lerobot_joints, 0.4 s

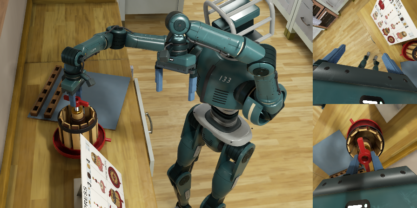R joints 102 37 -86 63 -87 104 -92, 573 -286 1199, 0 0 -100, 88 48 0, 35. L joints 153 3 -128 53 -46 111 -139, 459 126 1473, 18 30 -94, 20 -94 -26, 110. Torso joints 502. Base. Camera 1128 751 2239, -51 -54 -67, -76 64 7
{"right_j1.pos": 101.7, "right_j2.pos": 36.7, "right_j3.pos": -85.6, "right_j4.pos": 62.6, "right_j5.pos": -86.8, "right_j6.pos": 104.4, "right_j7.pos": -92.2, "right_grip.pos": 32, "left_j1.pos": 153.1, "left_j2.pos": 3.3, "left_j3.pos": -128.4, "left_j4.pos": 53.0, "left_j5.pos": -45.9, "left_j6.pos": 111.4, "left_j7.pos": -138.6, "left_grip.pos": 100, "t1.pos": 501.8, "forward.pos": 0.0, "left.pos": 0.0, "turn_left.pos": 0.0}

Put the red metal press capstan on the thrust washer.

{"right_j1.pos": 100.2, "right_j2.pos": 37.3, "right_j3.pos": -85.9, "right_j4.pos": 63.7, "right_j5.pos": -87.3, "right_j6.pos": 102.8, "right_j7.pos": -91.9, "right_grip.pos": 0, "left_j1.pos": 153.0, "left_j2.pos": 3.2, "left_j3.pos": -128.4, "left_j4.pos": 52.9, "left_j5.pos": -45.9, "left_j6.pos": 111.4, "left_j7.pos": -138.7, "left_grip.pos": 100, "t1.pos": 501.9, "forward.pos": 0.0, "left.pos": 0.0, "turn_left.pos": 0.0}
